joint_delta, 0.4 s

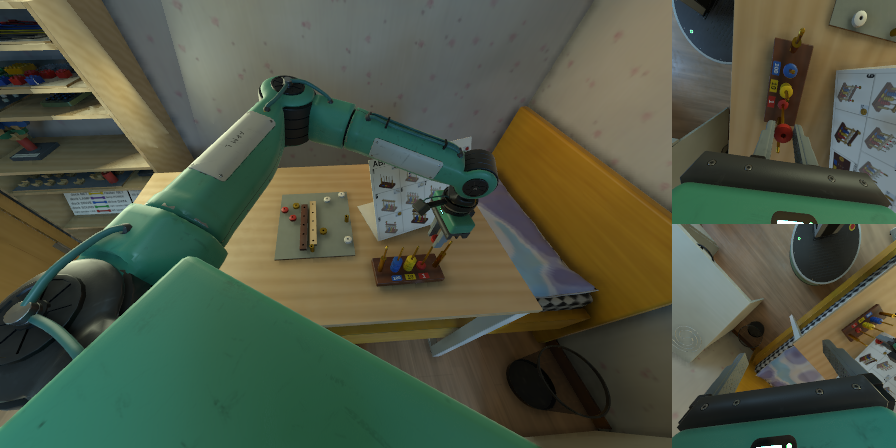R joints 7 113 20 120 -56 100 -144, 375 -419 463, 0 0 -100, 0 100 0, 110. L joints 95 12 -102 94 94 -79 24, 542 -45 180, 0 1 -100, 85 53 1, 26. Torso joints 673. Base. Head 27 51. Camera 123 32 658, 56 29 -78, 45 -89 0

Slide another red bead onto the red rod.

L492500495500492506502474 B500500500 E499500
